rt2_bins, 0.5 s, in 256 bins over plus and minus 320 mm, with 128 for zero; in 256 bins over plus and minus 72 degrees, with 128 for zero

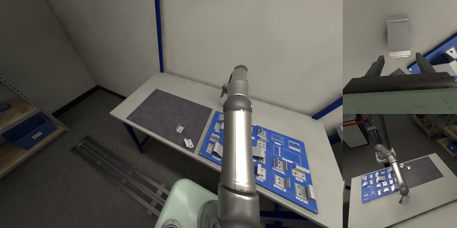R 742 127 77, 0 1 -100, -60 -80 -1, 76. Base. Camera 0 186 660, 56 30 -77, 47 -88 0

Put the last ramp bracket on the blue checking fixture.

0 128 128 113 128 128 128 79 128 128 128
